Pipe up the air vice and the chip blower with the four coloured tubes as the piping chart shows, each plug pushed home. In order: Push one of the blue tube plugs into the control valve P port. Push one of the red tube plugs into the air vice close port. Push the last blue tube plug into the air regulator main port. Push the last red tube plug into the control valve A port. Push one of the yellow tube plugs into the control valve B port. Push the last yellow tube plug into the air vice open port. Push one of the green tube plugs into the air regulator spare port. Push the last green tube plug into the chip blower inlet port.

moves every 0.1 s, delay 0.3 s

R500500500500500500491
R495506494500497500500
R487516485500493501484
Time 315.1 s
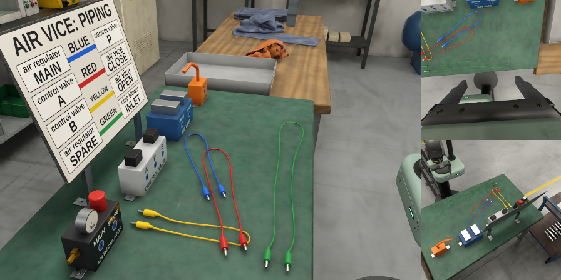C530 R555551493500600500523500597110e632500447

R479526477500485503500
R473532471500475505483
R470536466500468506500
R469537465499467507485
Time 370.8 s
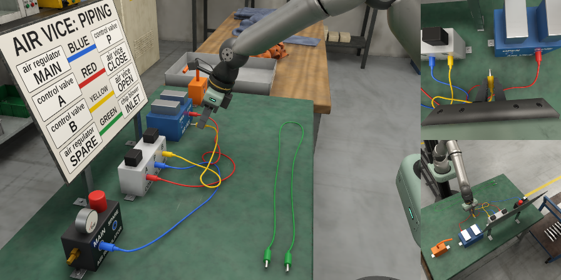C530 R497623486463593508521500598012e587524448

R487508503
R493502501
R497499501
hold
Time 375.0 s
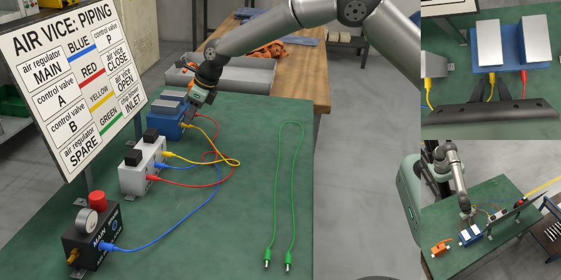C530 R486624495463592509522500597028e581532452

R523501440500476500500
R523501439500475500500
R523501440500475499500
R523502440500476499500
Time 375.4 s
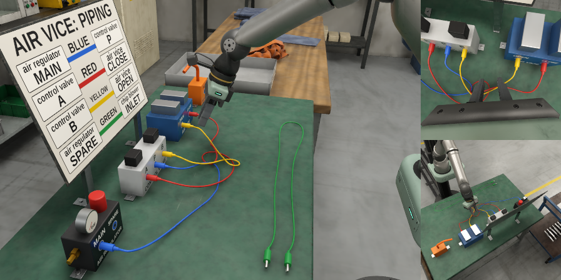C530 R497617473462593498493500600028e594519448

R522502440499476500500
R522502440499476500500
R523501440500476499500
R523501440500476499500
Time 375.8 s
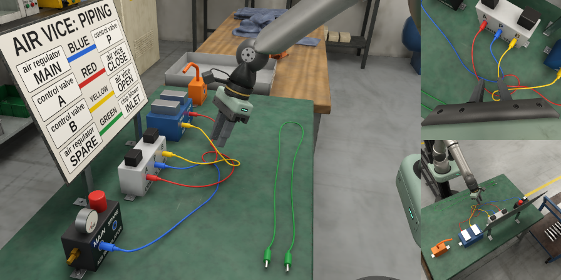C530 R507618446466593484456499590028e602512445

R523501440499476500500e502498487
R523502440499476500500e500499487
R522502440500476500500
R521505443500477499500
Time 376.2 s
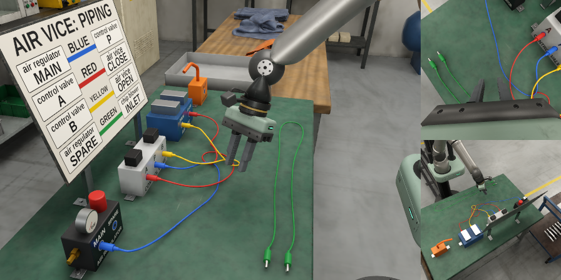C530 R518618419474593473426499567028e605510441

R518509448500481499500
R514513457500485500500
R508515473499492500500
R502515487499498500500
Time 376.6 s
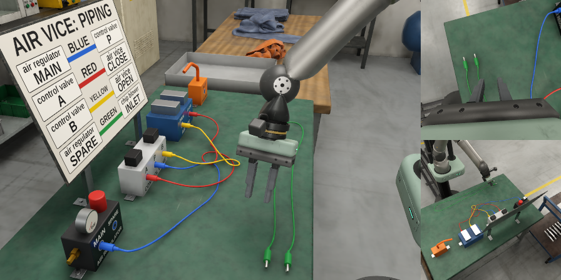C530 R528620392486593465407500536028e604510435

R500510495
R500505498
R499502500500500500500
hold
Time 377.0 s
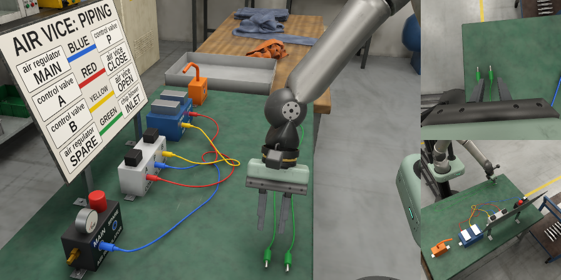C530 R532626379492593463403500523028e599514432

hold
R500501500
R499511497
R498521494
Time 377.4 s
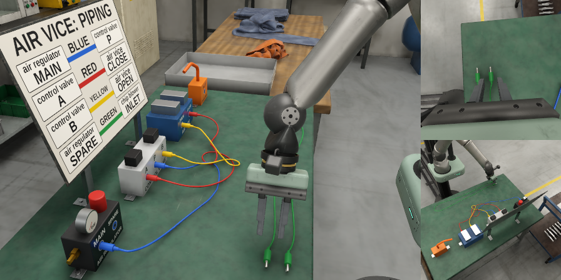C530 R531627379492593463403500522028e598514431

R498523495500499500500
R500520498
R500514499
R500508500
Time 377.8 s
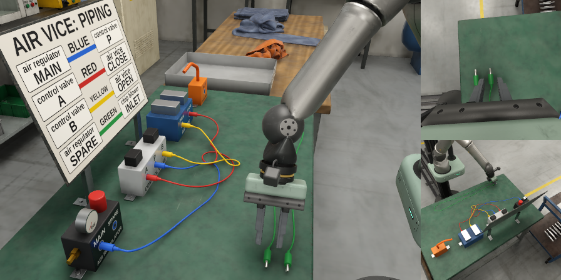C530 R531634377492593463403500522028e595517431

R500504500
hold
R500500500
R500499500500500500472
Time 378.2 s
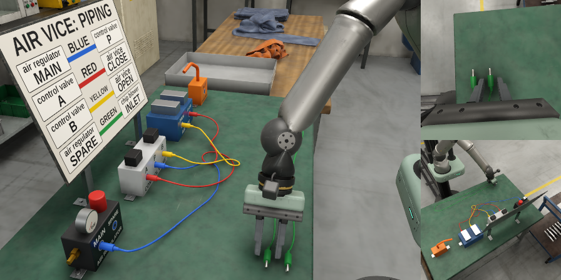C530 R531639377492593463402500522028e590520431

hold
hold
hold
hold
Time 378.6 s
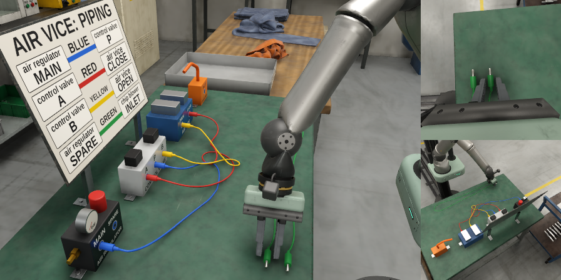C530 R531639377492593463402500522013e590520431

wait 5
R499485500500501500500
R496470500500505500500
R484464502500516499500
R470468504499527497500
R459478505499532497500
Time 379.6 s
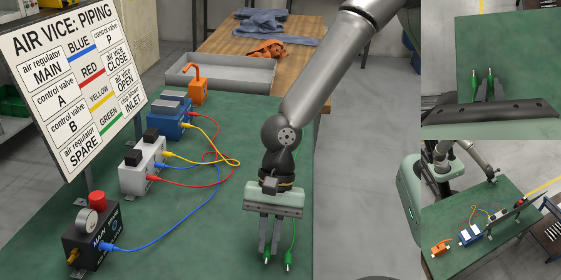C530 R530632377490593464403500525012e594517430

R453488505499534497500
R451496505498534498500
R451500506497534498500
R450501506497535499500
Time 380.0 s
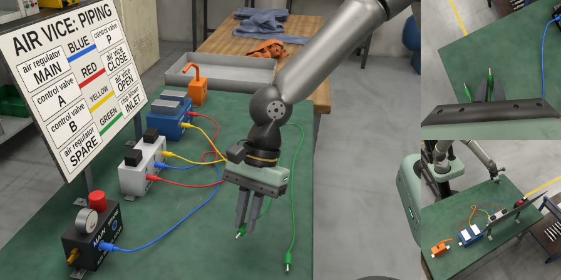C530 R516622378481593468421504561012e597516425

R450501506497535499500
R451502506497534500500e482529470
R451506507497534500500
R455514506497533500500
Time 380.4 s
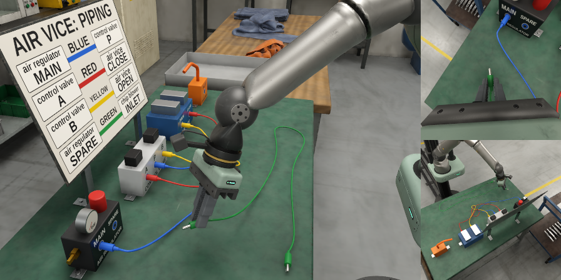C530 R494622381469593478463510592012e590523415

R461520507497529501500
R471519506498518501500
R480514505499507501500
R488507504500502500500
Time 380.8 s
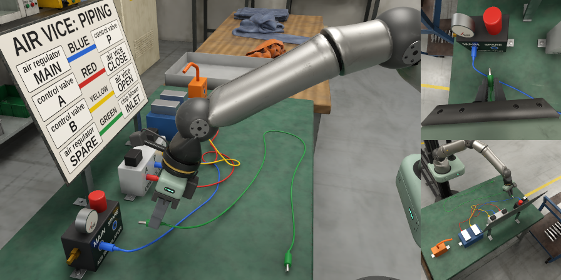C530 R473626384462592492512514598012e581539403

R493502502
R497500501
hold
hold
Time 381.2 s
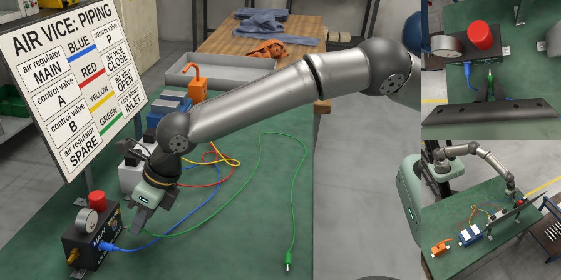C530 R465631385461592495524515596012e574551401

hold
R496500502
R491499503
R489500503
R491500502500500501500
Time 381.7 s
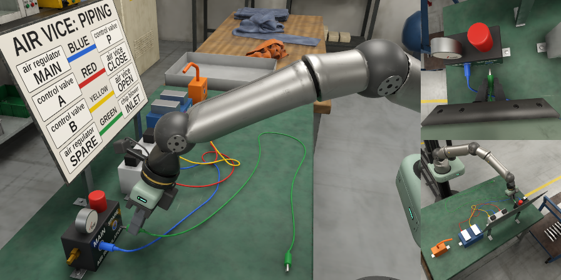C530 R464631386461592495524515596012e573552401

R489500502
R486500504500501502500
R482501505500501503500
R479501506501500504500
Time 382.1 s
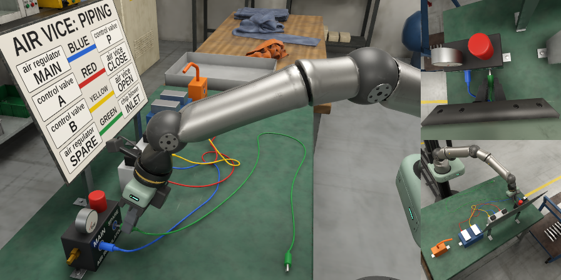C530 R461631387461592495523515596012e571556403

R478501506501500505500
hold
R489501503500501505500
R496500502500501504500
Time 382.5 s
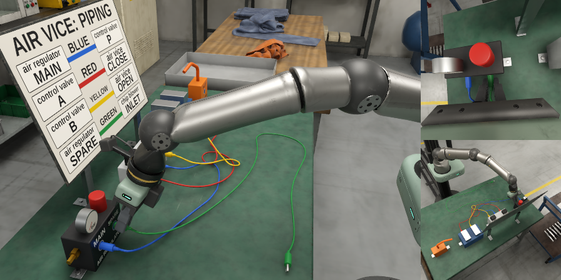C530 R457631387461592495524515596013e567562405

R500500501500501503500
R502500501500501501500
R502499501
hold
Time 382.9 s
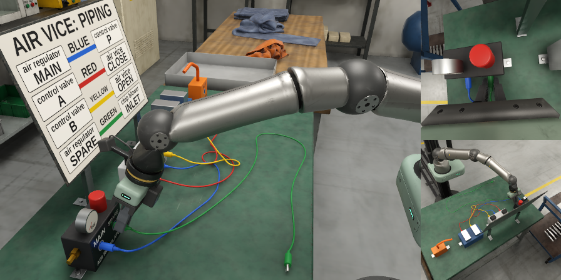C530 R457631387461592495523515596012e568561405

hold
R501499500500500500500
hold
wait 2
R500500500
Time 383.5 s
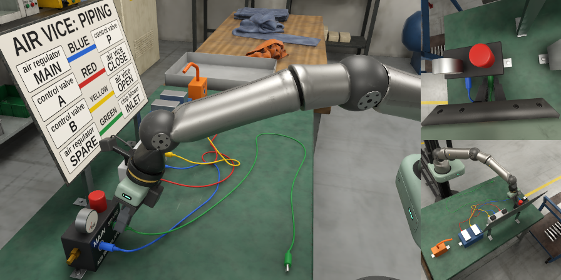C530 R457631387460592494523516596012e568560405

hold
hold
hold
R501500500500500500516
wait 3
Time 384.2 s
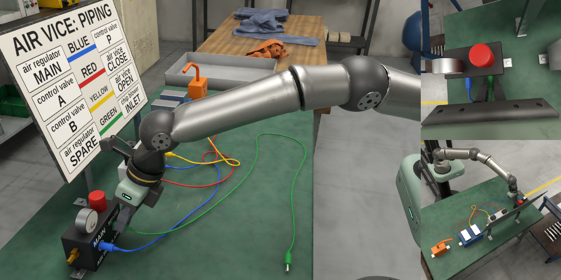C530 R457631387460592494523516596012e568560405

R501497500
R508484501
R518472501501496500500
R535469500502485500500
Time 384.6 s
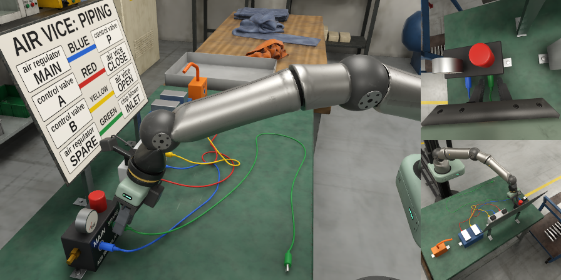C530 R458631387460592494523516596028e568559405

R551476497503474499500
R560486494503467500500
R562496493504464500500
R563500493504464500500
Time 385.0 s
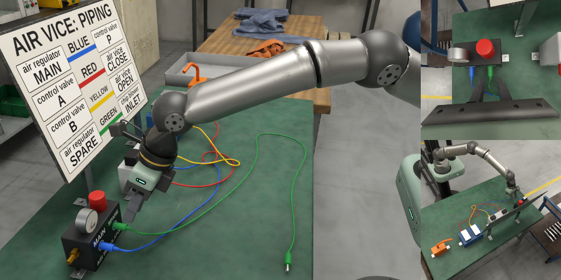C530 R466621388461592492513514598028e576545405

R563502492503464501500
R563503493503464501500
R563503493503464501500
R563503492502464502500
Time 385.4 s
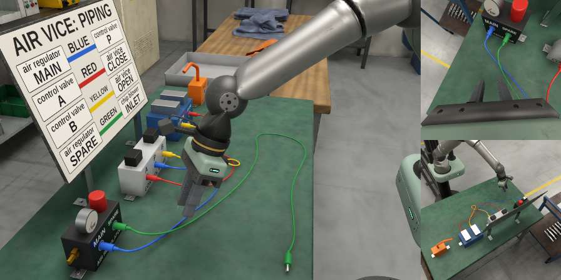C530 R493618385468592478462509592028e591523416

R561504492502465502500e522485515
R555509491502468502500
R545514491501474502500
R526517493500485500500
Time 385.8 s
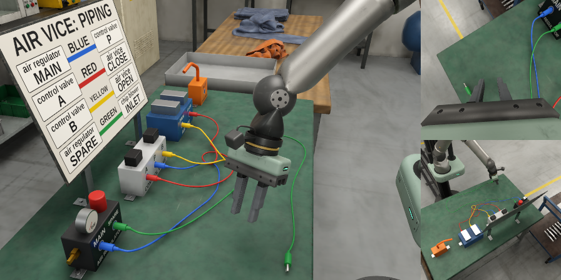C530 R522619381480592468419503558028e602512427

R509516494500494500500
R501511496
R500505498
hold
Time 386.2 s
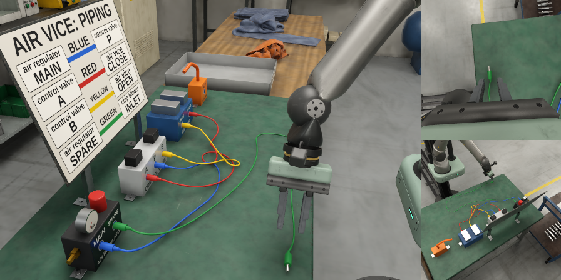C530 R541625377491593464403499523028e605510430

hold
hold
hold
R500502500
